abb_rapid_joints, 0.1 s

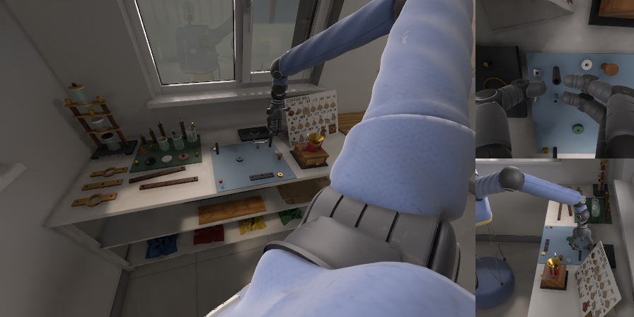R joints -22 123 -6 99 -54 25 -37, 611 -752 112, 0 0 -100, -86 51 0, 23, tips 0 -24 159, 15 22 160, -15 22 160. Torso joints 585. Base. Camera 118 -63 629, 57 -48 -66, -65 -76 0
MoveAbsJ [-22.5,123.1,-5.9,98.6,-53.9,25.1,-37.1], vmax, fine, tool0;
g_MoveTo 23.1;
Set_thumb [0.0,-23.9,158.8];
Set_index [15.2,21.7,160.2];
Set_middle [-15.2,21.7,160.0];
Set_torso [585.5];
Set_base [0.0,0.0,0.0];

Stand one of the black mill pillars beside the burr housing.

MoveAbsJ [-22.9,122.8,-5.8,98.6,-53.7,24.8,-37.0], vmax, fine, tool0;
g_MoveTo 23.3;
Set_thumb [0.0,-24.6,158.4];
Set_index [15.2,21.2,159.8];
Set_middle [-15.2,21.2,159.6];
